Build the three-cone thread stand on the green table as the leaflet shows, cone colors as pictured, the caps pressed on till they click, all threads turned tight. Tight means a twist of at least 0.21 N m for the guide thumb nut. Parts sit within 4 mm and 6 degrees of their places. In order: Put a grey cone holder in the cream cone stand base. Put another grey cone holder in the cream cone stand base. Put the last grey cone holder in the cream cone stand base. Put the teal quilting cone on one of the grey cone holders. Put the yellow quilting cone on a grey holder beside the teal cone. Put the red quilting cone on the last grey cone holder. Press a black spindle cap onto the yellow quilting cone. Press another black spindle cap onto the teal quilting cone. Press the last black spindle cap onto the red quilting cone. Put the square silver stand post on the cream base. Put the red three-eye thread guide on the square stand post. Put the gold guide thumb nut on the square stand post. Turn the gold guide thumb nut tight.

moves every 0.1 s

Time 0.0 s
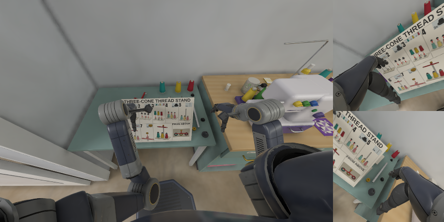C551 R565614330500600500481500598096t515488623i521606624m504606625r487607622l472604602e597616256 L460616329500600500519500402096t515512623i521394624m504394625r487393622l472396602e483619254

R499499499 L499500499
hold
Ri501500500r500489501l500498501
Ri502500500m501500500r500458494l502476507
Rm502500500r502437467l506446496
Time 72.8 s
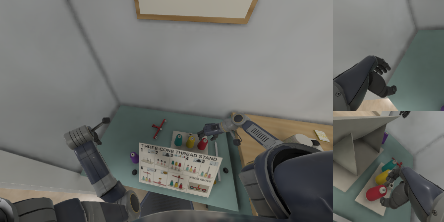C551 R565663327499600500401499511054t515512624i524581625m506581625r490540565l478539557e618591259 L407638311500600500578500437050t515485624i521421626m504421625r488420622l473418609e465628241

Rr500500502l500500502
Rt500499500i500502500m500499500
Rt500494501i498508501m499489495
Rt500485501i495513501m499471479
Rt500481499i493519499m500466461
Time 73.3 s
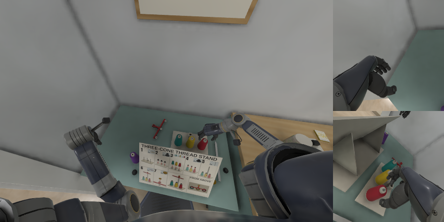C551 R565663327499600500401499511057t515505625i521589626m505565617r490540566l478539559e618591259 L407638311500600500578500437050t515485624i521421626m504421625r488420622l473418609e465628241

Rt500483498i494516498m501478459l501500501
Rm501492477
Rm501498492
Rm500500495
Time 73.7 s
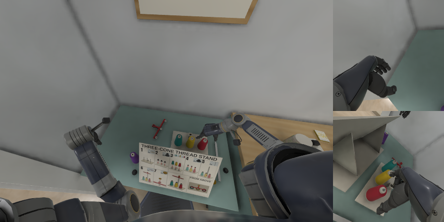C551 R565663327499600500401499511070t515488623i516604624m506543579r490540566l479539559e618591259 L407638311500600500578500437050t515485624i521421626m504421625r488420622l473418609e465628241

hold
R500498499500501500500t500507501i499497501
R502493501500507500500t500516501i499488501
R505489504500513499500t500515501i500488501
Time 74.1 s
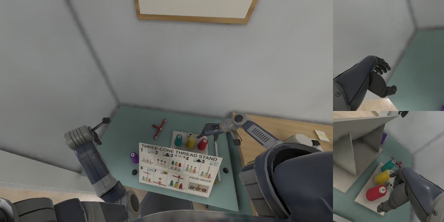C551 R565662327499600500401499516059t515496624i515598626m506544574r490540566l479539560e619591258 L407638311500600500578500437050t515485624i521421626m504421625r488420622l473418609e465628241

R512495509500517499500t500512500i500490499
R520505515500518500500t500505500i500491499
R528515521500518500500t500506500i500496500e497506501
R533521525501517500500t500505500i500494500e496507507
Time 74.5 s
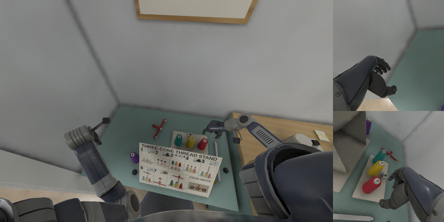C551 R574664335500600499409500541041t515508624i515585625m506544574r490540566l479539560e618592256 L407638311500600500578500437050t515485624i521421626m504421625r488420622l473418609e465628242

R533522525501516500500t500505500i500495500r500500499
R531521523500517499500t500501500i500498500r500500499
R530521522500518499500t500504500i500495500
R530522523501518499500t500501500i500501500r500500501
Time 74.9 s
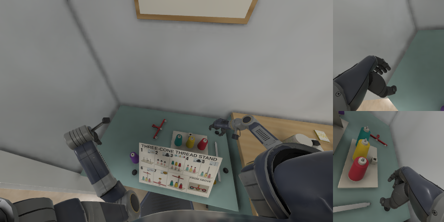C551 R588674346499600499423500564035t515512625i515580625m506544574r490540566l479539560e615597260 L407638311500600500578500437050t515485624i521421626m504421625r488420622l473418609e465628241

R531524523501517499500i500501500e491510517
R530526522501517500500t500499500e490509520
R524525518501517499500t500499500
R517522513501517499500
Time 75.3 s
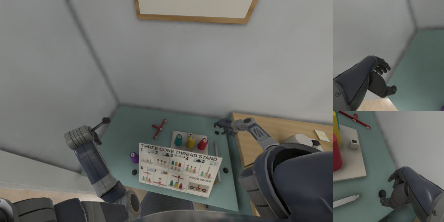C551 R601685356499600500443500582035t515513625i515581625m506544574r490540566l479539560e610601268 L407638311500600500578500437050t515485624i521421626m504421625r488420622l473418609e465628241

R509516507501514499500
R503511502501510499500
R500505500
hold
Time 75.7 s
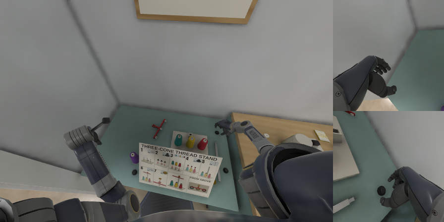C551 R603691359500600500456500590035t515513624i515581625m506544574r490540566l479539560e607604269 L407638311500600500578500437050t515485624i521421626m504421625r488420622l473418609e465628241

hold
R499504500500500500500t500503500i500497500
R499508500t500505500i500495500
R499510499i500495500
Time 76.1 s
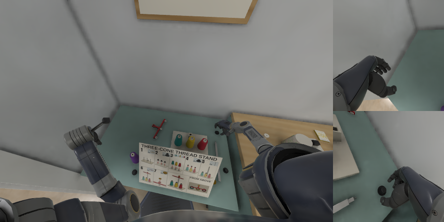C551 R603693359500600500456500590031t515515625i515579625m506544574r490540566l479539560e606605270 L407638311500600500578500437050t515485624i521421626m504421625r488420622l473418609e465628241

R499509499t500504500i500495500
R499508499t500504500i500495500
R500507499t500504500i500495500
R499504498t500504500i500495500
